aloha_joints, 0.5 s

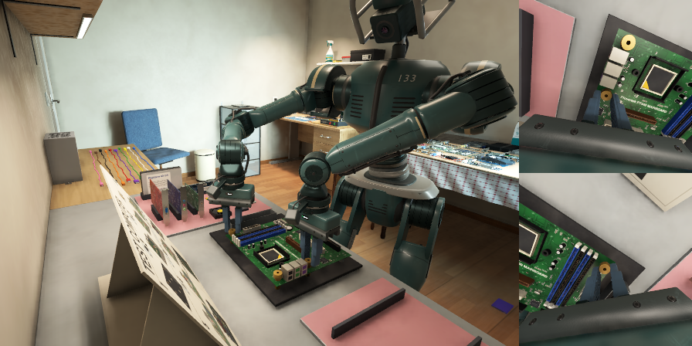R joints 64 38 -74 85 -110 88 15, 506 -210 56, -1 0 -100, 50 -87 0, 19. L joints 95 7 -122 77 -77 61 56, 485 21 57, 0 1 -100, -17 -99 -1, 19. Torso joints 418. Base. Camera 1000 319 443, -71 -63 -31, -66 75 1
[1.652, 0.126, -2.131, 1.350, -1.345, 1.067, 0.971, 0.17, 1.109, 0.669, -1.289, 1.489, -1.921, 1.530, 0.256, 0.17, 0.418, 0.000, 0.000, 0.000]

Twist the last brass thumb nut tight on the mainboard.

[1.616, 0.158, -2.071, 1.353, -1.405, 1.105, 0.119, 0.11, 1.056, 0.647, -1.206, 1.496, -1.979, 1.571, 1.108, 0.12, 0.418, 0.000, 0.000, 0.000]
